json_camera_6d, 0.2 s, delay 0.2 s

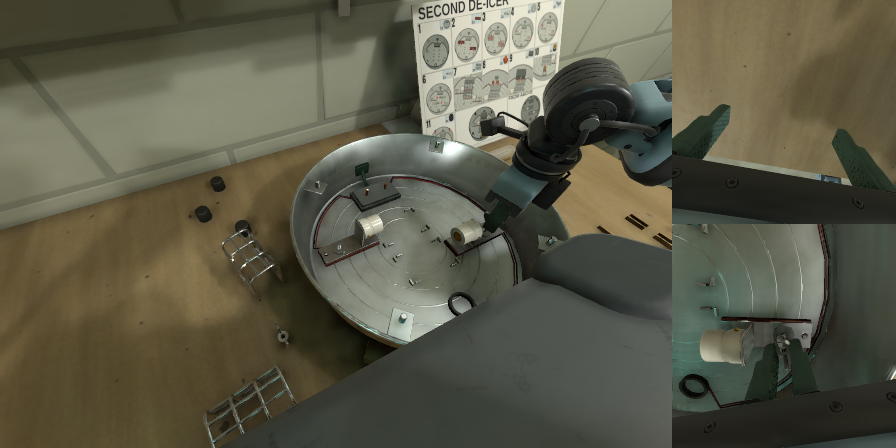R 269 -5 465, 0 61 79, 75 -52 40, 14. L -465 209 171, 1 62 79, 90 -35 26, 110. Base. Head -26 52. Camera 413, 0 -62 -78
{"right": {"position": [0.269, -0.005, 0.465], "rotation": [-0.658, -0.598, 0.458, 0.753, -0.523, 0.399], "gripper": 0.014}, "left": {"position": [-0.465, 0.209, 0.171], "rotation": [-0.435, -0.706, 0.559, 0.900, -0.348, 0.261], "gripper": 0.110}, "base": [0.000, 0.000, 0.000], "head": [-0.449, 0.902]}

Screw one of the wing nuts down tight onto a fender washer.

{"right": {"position": [0.268, -0.005, 0.470], "rotation": [-0.653, -0.598, 0.464, 0.758, -0.516, 0.400], "gripper": 0.000}, "left": {"position": [-0.465, 0.209, 0.171], "rotation": [-0.435, -0.706, 0.559, 0.900, -0.348, 0.261], "gripper": 0.110}, "base": [0.000, 0.000, 0.000], "head": [-0.447, 0.902]}
